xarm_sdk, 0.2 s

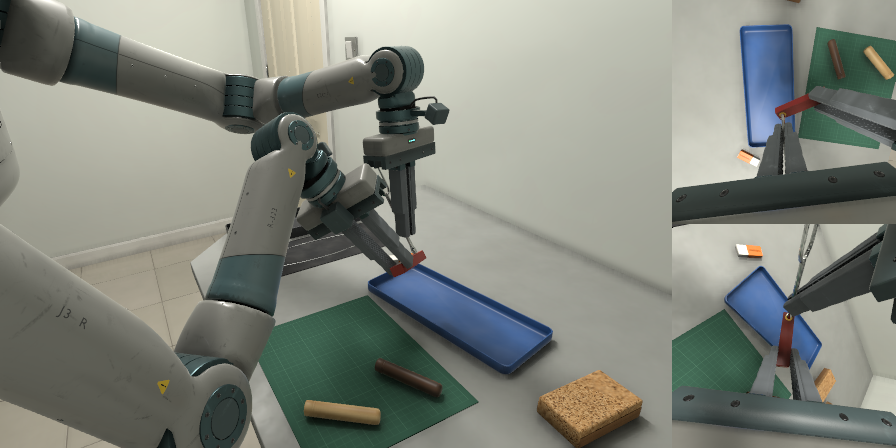R 599 32 130, 61 -10 -79, 63 -55 55, 21. L 648 97 151, 2 -12 -99, -92 -40 3, 4. Camera 320 -512 476, 29 86 -41, 94 -34 -6
right.set_servo_cartesian([599.2, 32.2, 130.1, 145.1, -15.7, 59.2])
right.set_gripper_position(138)
left.set_servo_cartesian([647.9, 97.4, 151.0, 178.2, -6.6, -66.2])
left.set_gripper_position(30)

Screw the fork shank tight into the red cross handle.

right.set_servo_cartesian([599.4, 32.3, 129.7, 145.1, -15.6, 59.3])
right.set_gripper_position(0)
left.set_servo_cartesian([647.9, 96.7, 150.7, 178.2, -6.6, -66.4])
left.set_gripper_position(0)
